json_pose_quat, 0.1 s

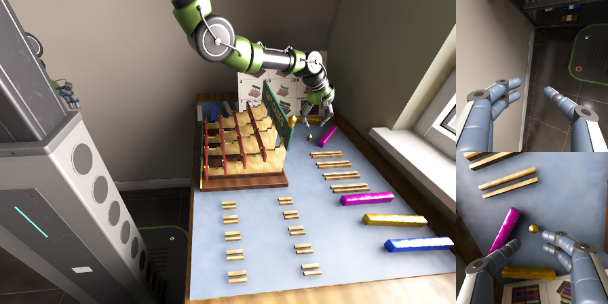R 215 -787 91, -1 -5 -100, 17 98 -5, 34, tips 0 -26 145, 12 25 147, -12 25 147. L 303 140 136, 42 -11 -90, -91 -2 -42, 36, tips 0 27 146, 12 -26 147, -12 -26 147. Base. Camera -455 -383 523, 77 -7 -64, -9 -100 1
{"right": {"position": [0.215, -0.787, 0.091], "rotation": [0.003, -0.085, -0.996, 0.024], "gripper": 0.034, "thumb": [0.000, -0.026, 0.145], "index": [0.012, 0.025, 0.147], "middle": [-0.012, 0.025, 0.147]}, "left": {"position": [0.303, 0.140, 0.136], "rotation": [0.113, -0.689, 0.690, -0.192], "gripper": 0.036, "thumb": [0.000, 0.027, 0.146], "index": [0.012, -0.026, 0.147], "middle": [-0.012, -0.026, 0.147]}, "base": [0.000, 0.000, 0.000]}

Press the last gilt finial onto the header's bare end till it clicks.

{"right": {"position": [0.215, -0.787, 0.085], "rotation": [0.002, -0.085, -0.996, 0.026], "index": [0.012, 0.025, 0.146]}}
